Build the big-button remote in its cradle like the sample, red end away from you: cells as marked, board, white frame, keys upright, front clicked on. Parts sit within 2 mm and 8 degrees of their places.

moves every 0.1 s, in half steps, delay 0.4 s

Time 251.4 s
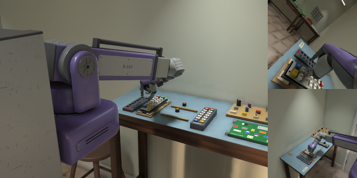C519 R510620563487596526420475555019t514523623i515574623m506539594r491532581l482532571e524573519

Rm500513499r500515498l500518495
Rr500508498l500507497
R496500502498500499500t500504500i500497501m500494500r500502498l500501500
R491500511495498497500t500507500i500494502m500489500r500496499l500498501
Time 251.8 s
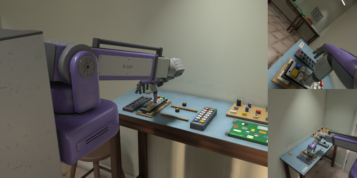C519 R510620563487596526420475555092t515491622i521603619m504595624r487594622l473587604e524573519

R481500533488498493500t500510500i500491503m500488500r500491499l500494503
R466500561477496488500t499511500i500490503m500496500r500490499l500493503
R456504578470496484500t499505500i500496501m500496500r500497500l500498501
R454508582470496484500t500505500i500496501r500496500l500499501
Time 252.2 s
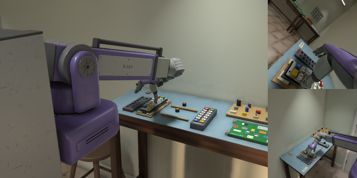C519 R509621563488596525420475555093t515492622i521602620m504600623r487603620l472599600e524572521

R464518565478496487500i500499500m500498500l500498501
R479534539488498493500t500507500i500496501m500498500l500498501
R492542514495500497500t500501500i500499500m500499500l500499500
R497534501t500501500i500498500m500499500
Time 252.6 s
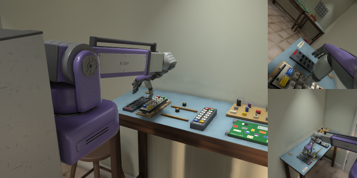C519 R503622575495600509417491555075t515502622i521592622m504592623r488594619l472593603e516569540

R499518497t500498500i500501500m500501500
hold
Ri500501500
R501498498
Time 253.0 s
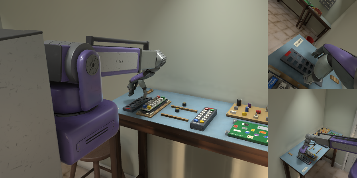C519 R499628582500600499416500555068t515507622i521590623m504590623r488591619l472591604e512573548

hold
hold
R501502498
R501508498
R501518498
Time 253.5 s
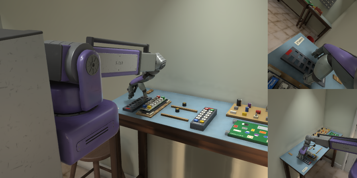C519 R499630582500600500416500555070t515505622i521590623m504590623r488591619l472591604e512574548

R502526497
R502524497
R501516498t500502500i500498500m500498500r500498500l500499501
R501506498t500505500i500495500m500495500r500495500l500496501
R501502498i500494500r500495500
